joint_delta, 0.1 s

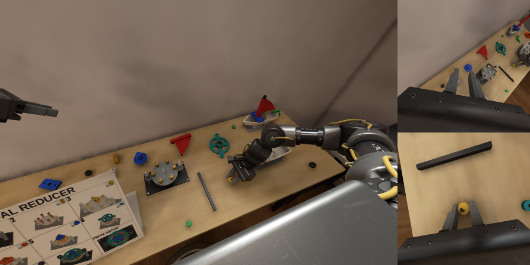R joints 45 60 -77 111 -54 -11 -142, 371 -282 20, 0 42 -91, 100 0 0, 25. L joints 95 52 -69 103 -74 6 -84, 598 252 415, 41 -49 -77, -77 -64 0, 23. Torso joints 817. Base. Camera 124 -28 711, 62 -23 -75, -35 -94 0

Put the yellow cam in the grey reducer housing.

R517495509530480486557475 L500500500500500500499500 B500500500
